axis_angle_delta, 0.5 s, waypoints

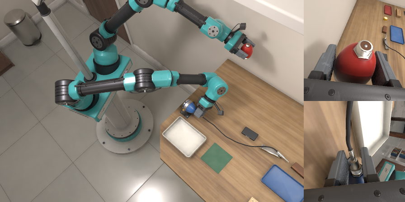R 729 -8 63, -30 -68 -67, -24 -62 74, 24. L 871 279 328, 92 -18 -35, -20 -98 -1, 60. Camera 952 -580 1396, -33 36 -87, 89 42 -16

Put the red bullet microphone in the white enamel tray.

right position: 1.3 1.4 2.5; rotation: 0.60 -0.80 0.00 5.2; gripper: 3.4
left position: 0.0 0.0 0.0; gripper: 5.0
